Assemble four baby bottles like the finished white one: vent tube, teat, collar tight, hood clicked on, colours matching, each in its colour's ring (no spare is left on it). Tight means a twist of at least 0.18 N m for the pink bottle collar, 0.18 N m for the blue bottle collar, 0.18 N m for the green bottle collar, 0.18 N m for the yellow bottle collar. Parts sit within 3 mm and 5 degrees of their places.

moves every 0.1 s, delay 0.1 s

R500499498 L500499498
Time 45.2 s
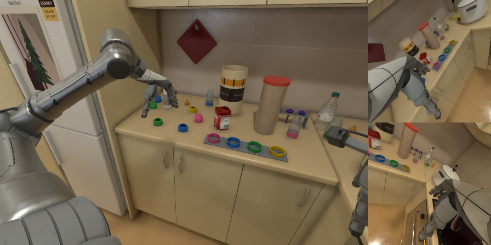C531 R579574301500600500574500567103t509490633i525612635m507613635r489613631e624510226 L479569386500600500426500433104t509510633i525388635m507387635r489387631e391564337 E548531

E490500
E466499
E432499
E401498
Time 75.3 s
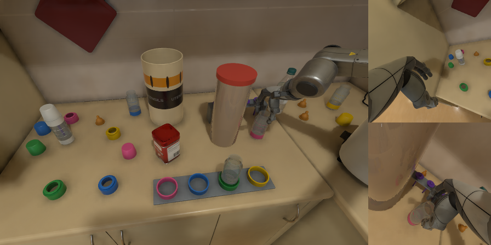C543 R574609379500600500486500599050t513517634i526584636m506584635r489543571e635527296 L399537289500600499580499440059t512487634i526411635m506411635r489457571e353510224 E492542

Rt501504500i500494500m500495500
Rt501504500i500494500m500495500
Rt501504500i500494500m500495500
Rt501504500i500494499m500495500
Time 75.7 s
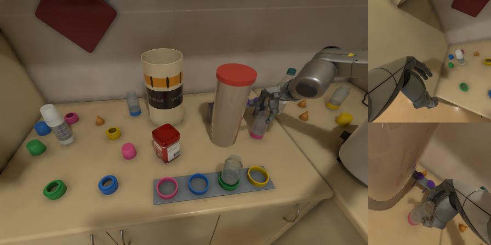C543 R574609380500600500486500599039t514522634i526576636m506578635r489543571e635527296 L399537289500600499580499440059t512487634i526411635m506411635r489457571e353510224 E492542

Rt500499500i500496500m500495500
Rt500504499i499497499m500499499
Rt501513498i499495499m500496499r500500498
Rt502521496i499492498m500494498r500500497
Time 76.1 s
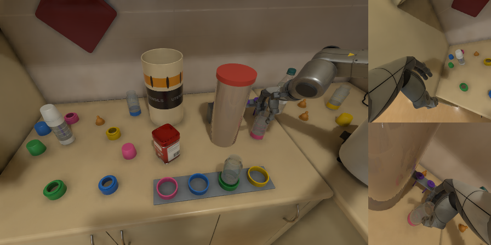C543 R574609380500600500486500599037t514521634i526573636m506575635r489543571e635527296 L399537289500600499580499440059t512487634i526411635m506411635r489457571e353510224 E492542

Rt502521495i499490497m500492497r500500497
Rt502521495i498488497m500489496r500500497
R500499499t501520495i498488497r500500497
R500492499t501520495r500500497
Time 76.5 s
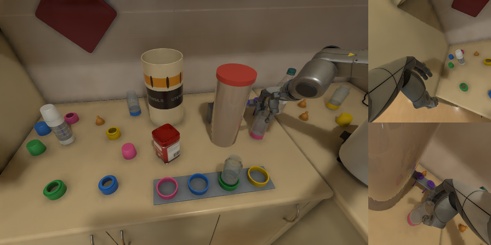C543 R574609380500600500486500599034t514524634i526573636m506576635r489544567e635527296 L399537289500600499580499440059t512487634i526411635m506411635r489457571e353510224 E492542

R500484496500501500500t501520495r500501497
R502478488500502500500t501520495r500501497
R503474479500503500500t501520495r500501497
R501469469500503500500t501520495r500501497
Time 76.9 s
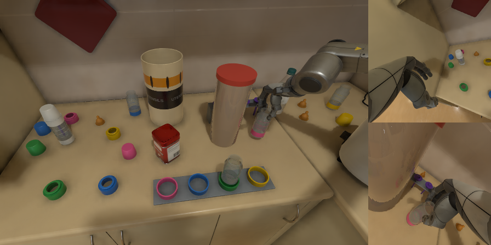C543 R575602376500600500488500599034t514524634i526573636m507575635r489545563e637524290 L399537289500600499580499440059t512487634i526411635m506411635r489457571e353510224 E492542

R498465463499503500500t501520495
R494465460499504500500t501520495r500501499
R489466460499504500500t501520495r500501499
R483467460499504500500t501520495
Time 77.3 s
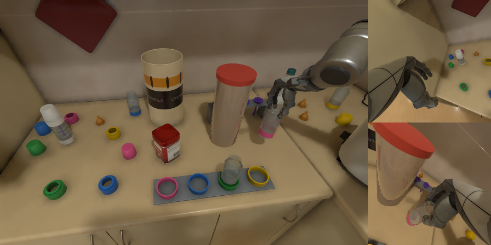C543 R573587361500600501494499600034t514524634i526573636m507575635r489546561e641520278 L399537289500600499580499440059t512487634i526411635m506411635r489457571e353510224 E492542

R478469461499504500500t501520495
R472472462499504500500t501520495
R467476464499504500500t501520495
R461479467499504499500t501520495e482483527
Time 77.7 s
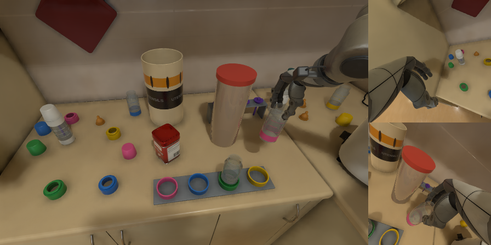C542 R563574344499600501500499600034t514524634i526573636m507575635r489546560e640516278 L399537289500600499580499440059t512487634i526411635m506411635r489457571e353510225 E492542

R457483470499505499500t501520495e474478537
R454487474499505500500t501520495
R451490477499506500500t501520495
R449494480499506500500t501520495
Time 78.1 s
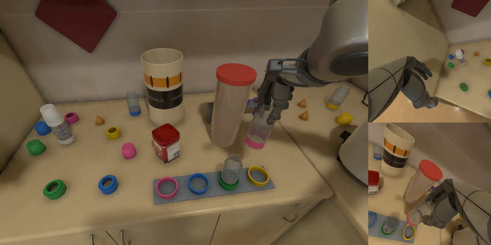C543 R544568332500600501508499600034t514524634i526573636m507575635r489546560e626506296 L399537289500600499580499440059t512487634i526411635m506411635r489457571e353510225 E492542

R448498482499507500500t501520495e436475551
R448502484499508500500t501520495e429477546
R448505486500508500500t501520495e425482540
R449509489500509500500t501520495e423488534
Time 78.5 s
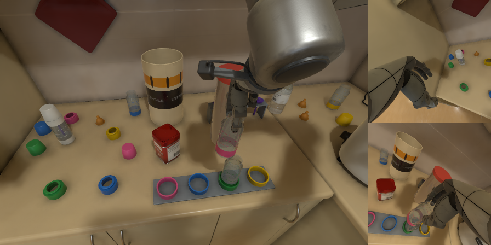C543 R522568325500600500520500598034t514524634i526573636m507575635r489546560e595496316 L399537289500600499580500440059t512487634i526411635m506411635r489457571e353510224 E492542

R451512490500510500500t501520495
R452518492500511500500t501520495
R455523493500512501500t501520495
R461530494500512501500t501520495
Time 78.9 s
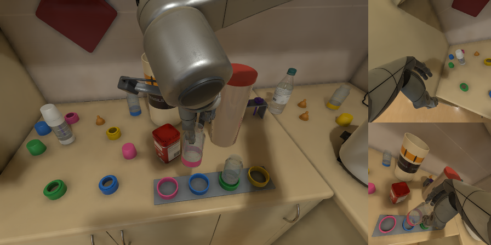C543 R500575321501600500535500593034t514524634i526573636m507575635r489546560e562497327 L399537289500600499580499440059t512487634i526411635m506411635r489457571e353510224 E492542

R469536494500512501500t501520495
R480538496500510501500t501520495e457523509
R489536497500507501500t501520495
R496528498t501520495
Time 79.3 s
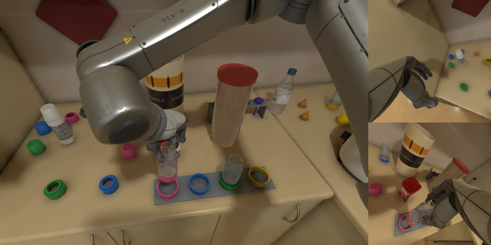C543 R487591320501600500551500586034t514524634i526573636m507575635r489546560e542506331 L400537289500600499580499440059t512487634i526411635m506411635r489457571e354510224 E492542

R500519499500501501500t501520495
R501511499t501520495
R501507498t501520495
Rt501520495
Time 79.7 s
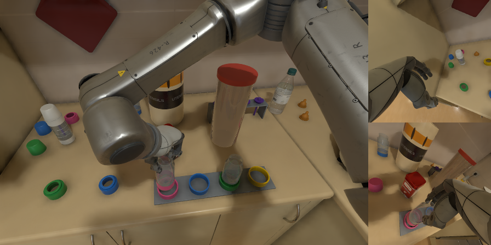C543 R486599319500600500553500585034t514524634i526573636m507575635r489546560e539511332 L400537289500600500580499440059t512487634i526411635m506411635r489457571e353510224 E492542

R501500499t501520495
Rt501520495
Rt501520495
Rt501520495
Rt501520495
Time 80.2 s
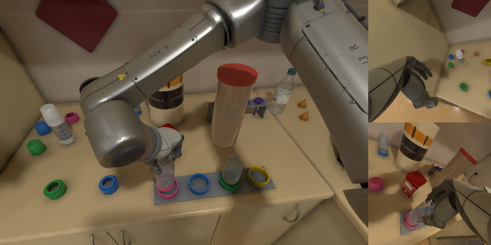C543 R486599319500600500552500585034t514524634i526573636m507575635r489546560e539511333 L400537289500600499580499440059t512487634i526411635m506411635r489457571e354510224 E492542

Rt501520495
Rt500520495
R502499499t500520495
R503499499t500520495
Rt500520495
Rt500520495
Rt500520495
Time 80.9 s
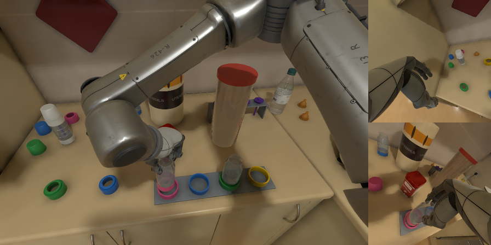C543 R487599319500600500552500585034t514524634i526573636m507575635r489546560e540511333 L400537289500600499580499440059t512487634i526411635m506411635r489457571e354510224 E492542

Rt500520495
R501500499501500499500t500520495
R501503499t500520495
R501505498501500499500t500520495
R501505498501500498500t500520495
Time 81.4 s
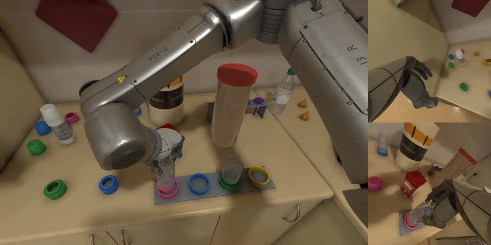C543 R487601319501600501553499585034t514524634i526573636m507575635r489546560e538511333 L400537289500600500580499440059t512487634i526411635m506411635r489457571e354510224 E492542

R501504498t500520495
R501505499t500520495
R501505499t500520495
R501505499t500520495
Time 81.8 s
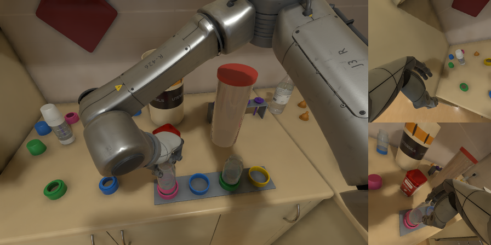C543 R487603319503600501552497585034t514524634i526573636m507575635r489546560e536513333 L400537289500600500580499440059t512487634i526411635m506411635r489457571e354510224 E492542

R501505499t500520495
R501505499t500520495
R501504499t500520495
R501504499t500520495
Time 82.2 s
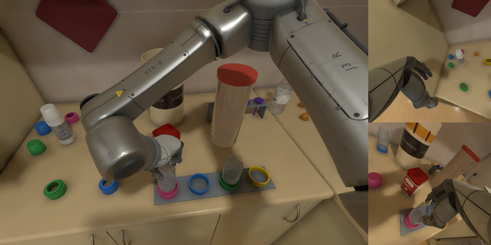C543 R487606319503600501552498585034t514524634i526573636m507575635r489546560e535515333 L400537289500600499580499440059t512487634i526411635m506411635r489457571e354510224 E492542

R501505499t500520495
Rt500520495
Rt500520495
Rt500520495i499489497
Rt500520495
Rt500517496i499491498m500491497
Rt500507499i499496499m500496499 L503492498
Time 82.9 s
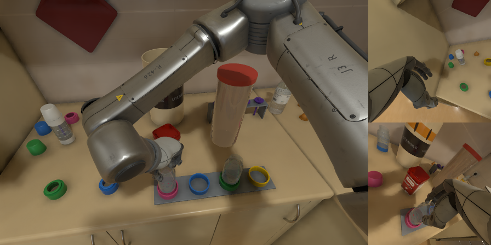C543 R486607319503600501552497585034t514524634i527573636m507575635r489546560e535516334 L400537289500600500580499440059t512487634i526411635m506411635r489457571e354510224 E492542

R501497499t500499500i499500500m499500500 L505484497500501500500
Ri499501500m500501500 L513481494500503500500e506487501
R502496499 L523482491500504500500e509480502
R502490499t500500499i500501500m500502500 L533489494500505500500e511476510
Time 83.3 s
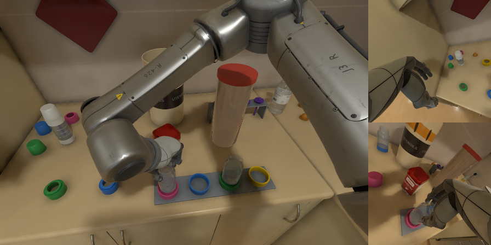C543 R487606319503600501552498585037t514521634i526575636m506576635r489546560e535515333 L403531287501600500578499437059t512487634i526411635m506411635r489457571e356504225 E492542

R502483499t500498500i500502500m500503500 L540500501500506500500e513475519
R507477499t499494500i500508500m500506500r500499502 L542510513500507500500e516474526
R514471498500498500500t499492500i500512499m500509500r500499506 L540517523500507500500e518475532
R525467497500497500500t499494500i500509500r500497507 L537521531500507499500e519479536
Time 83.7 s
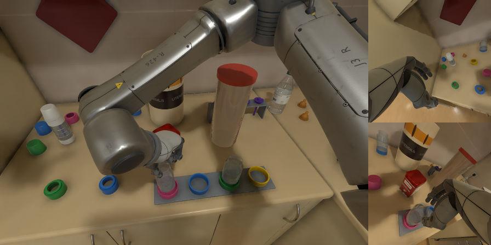C543 R488598319502600501552497585046t513518634i526580636m506581635r489546561e541508332 L420532291500600500572500430059t512487634i526411635m506411635r489457571e364492237 E492542

R535465497500496500500t500498500r500498507 L532523536500507499500e518485537
R541465497499496500500r500499505 L527524539501507499500e517491538
R544466497499496500500r500500504 L524524541501507499500e516495538
R546467497500495499500 L520524543501507499500e515499538
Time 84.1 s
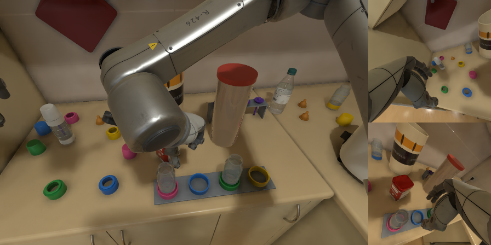C543 R503583318502600501547498588056t513514634i526587636m506587635r489543570e563498327 L432542307500600499564500424059t512487634i526411635m506411635r489457571e372486253 E492542

R546469496500495499500 L517524545501507499500e514502537
R547470496499495500500 L515523546501507499500
R548472495499495500500 L514523546501507499500
R550474494500495500500 L513522547502507500500
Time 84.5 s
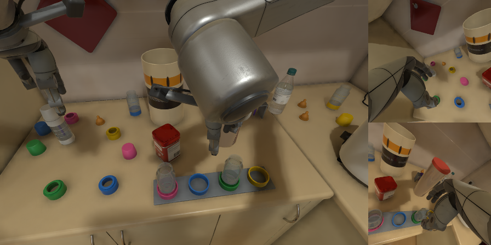C543 R523570317501600501539499592056t513514634i526587636m506587635r489543571e594493315 L439553327500600498556499417059t512487634i526411635m506411635r489457571e378487269 E492542

R550475492500495499500e573508451 L510522547502507500500e513512532
R550477491499495499500e570514444 L508522547502507499500e512513530
R549478488499495500500e567522438 L506522547502507499500e511516530
R549481486500495500500 L505522548501507499500e511518530
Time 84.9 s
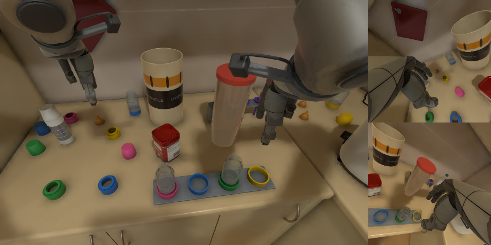C543 R545559314501600501532499595056t513514634i526587636m506587635r489543571e626500289 L443562348500600499547499412059t512487634i526411635m506411635r489457571e383492283 E492542

R550484484500494499500 L504522549501507499500
R550486482499494500500 L502522549502508500500
R549487480499495500500 L501521549502508500500
R549490477500495499500 L500521549502508499500
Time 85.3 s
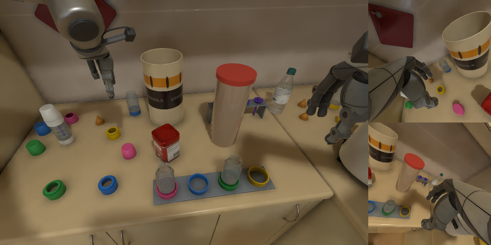C543 R567553307500600500523500597056t513514634i526587636m506587635r489543571e646518255 L445572370499600498537499407059t512487634i526411635m506411635r489457571e388501295 E492542

R548492476500495499500e513550427 L498522549502509499500
R542495476499495500500e504548441 L496522548502509499500
R536498478499495500500 L495522549502510499500
R528500483 L494523549502511499500
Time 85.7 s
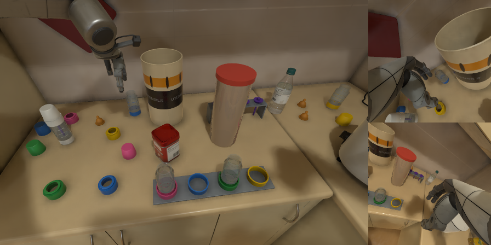C543 R587550297499600500515500599056t513514634i526587636m506587635r489543571e648539226 L445580392500600499524499403059t512487634i526411635m506411635r489457571e393513306 E492542

R519502488500498499500 L492524547502512499500
R510503492 L490524541502512500500
R504503495 L489523533502512500500
R501501496 L490520521502510499500
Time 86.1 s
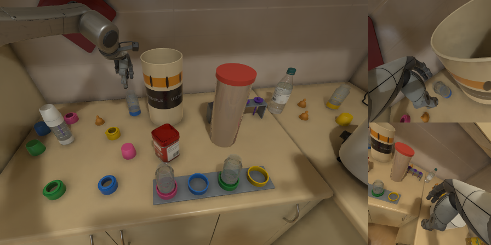C543 R595551293500600501512500599056t513514634i526587636m506587635r489543571e647547217 L442590411499600499506499400059t512487634i526411635m506411635r489457571e399528313 E492542

R500499497500499500500 L492518509501507499500
L495513502
L498509499501501500500
hold
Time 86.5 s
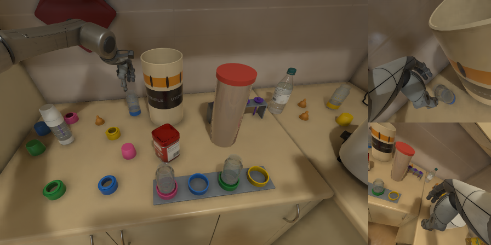C543 R596551292500600500511500599056t513514634i526587636m506587635r489543571e647547217 L440597416500600499497499400059t512487634i526411635m506411635r489457571e399534315 E492542

hold
hold
hold
hold
hold
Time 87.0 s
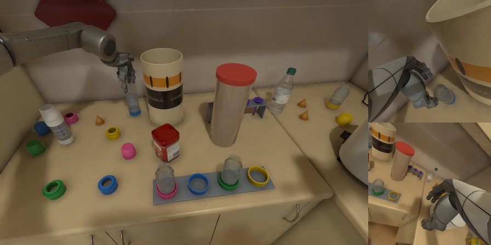C543 R596551292500600500512500599056t513514634i526587636m506587635r489543571e647547217 L440598416500600500497500400059t512487634i526411635m506411635r489457571e398535315 E492542

R498499498 L498499499
R497499498
hold
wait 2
L499508498
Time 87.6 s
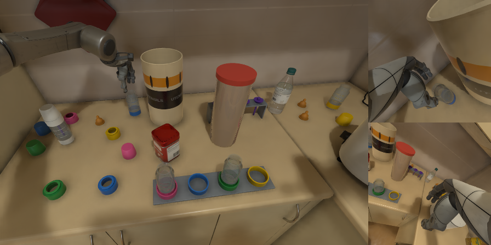C543 R595551292500600500511500599056t513514634i526587636m506587635r489543571e647547217 L440598416500600500497500400059t512487634i526411635m506411635r489457571e398535315 E492542

L499516498501500500500
L499520498
L499519498t500498500i500502500m500502500
L499515498t501495500i500505500m500505500
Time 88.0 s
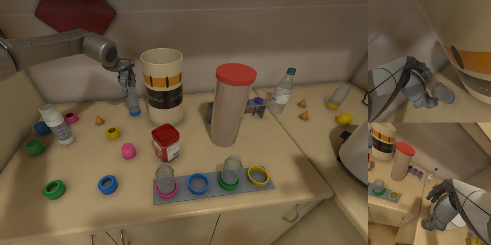C543 R595551292500600500512500599056t513514634i526587636m506587635r489543571e647547217 L440605416500600500497500400059t512487634i526411635m506411635r489457571e398539315 E492542

L500509498
Lt501496500i500505500m500505500
L499500498t501496500i500505500m500505500
Li500505500m500505500
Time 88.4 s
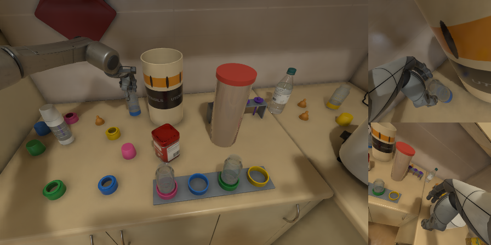C543 R595551292500600500512500599056t513514634i526587636m506587635r489543571e647547217 L440609416500600500497500400049t513482634i526417635m506417635r489457571e398540315 E492542

Lt501496500i500505500m500505500
Lt501496500i500505500m500505500
L499499499i500505500m500505500
Lt500501500i500505500m500505500
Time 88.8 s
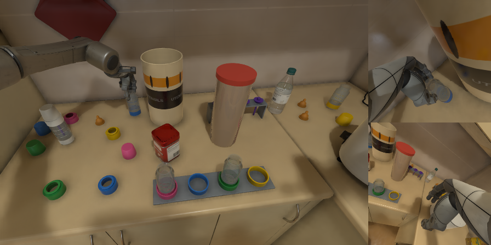C543 R595551292500600500512500599056t513514634i526587636m506587635r489543571e647547217 L440609416500600500497500400038t514478634i526423636m506423635r489457571e398540315 E492542

Li500500499m500505500
Lt500495499i500502499m500501499
Lt501485498i499504499m500503499r500499498
Lt502480497i499509499m500507497r500500497
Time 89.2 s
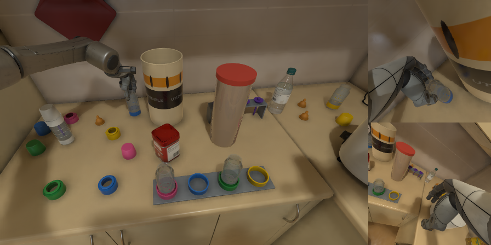C543 R595551292500600500512500599056t513514634i526587636m506587635r489543571e647547217 L440608416500600500497500400037t514479634i526425635m506426635r489457571e398540315 E492542

Lt501486498i499508499r500500497
L499499499t501487497i499509498m500509497r500500497
L499492498t501486497r500500497
L500483496t501485497i499509498r500500497
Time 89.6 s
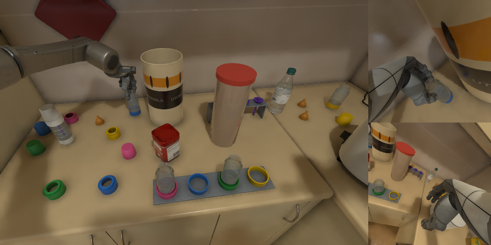C543 R595551292500600500512500599056t513514634i526587636m506587635r489543571e647547217 L440608416500600500497500400035t514477634i526426635m506426635r489457567e398539315 E492542

L500473489t501484497r500499497e495481495
R499499498 L501466481500501499500t501484497r500499497e489475490
L503463470t501483496i498509498m500508497r500499497
L505464462t501481496i498510498m500509497r500499497
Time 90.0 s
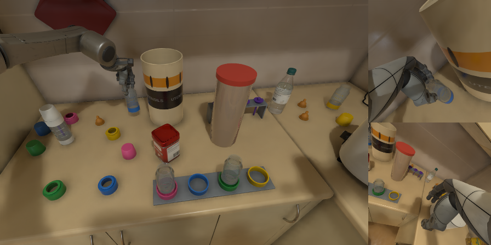C543 R595552292500600500512500599056t513514634i526587636m506587635r489543571e646547217 L440596410500600501496501400035t514477634i526426635m507426635r489456563e392528310 E492542

L508466459t501480495i498511497
L511470457t501480496m500510497r500499499
L514473456t501480496r500498499
L517475455t501480495
